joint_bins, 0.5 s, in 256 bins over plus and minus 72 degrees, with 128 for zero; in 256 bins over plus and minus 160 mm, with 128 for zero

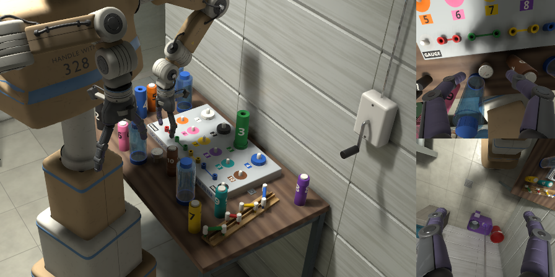R joints 124 22 -103 102 -84 31 79, 367 -180 546, 0 0 -100, 0 100 0, 126, tips 0 -74 146, 0 74 147. L joints 30 68 -123 120 2 -50 -103, 34 361 139, 0 0 -100, 92 -39 0, 67, tips 0 43 146, 0 -41 146. Torso joints 740. Base. Camera 1145 -931 1410, -46 64 -61, 79 61 4

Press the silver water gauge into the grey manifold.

128 128 128 128 128 128 128 255 128 128 128 128 128 128 120 104 126 102 132 131 118 138 128 128 128 128 128 128 128 128 128 128
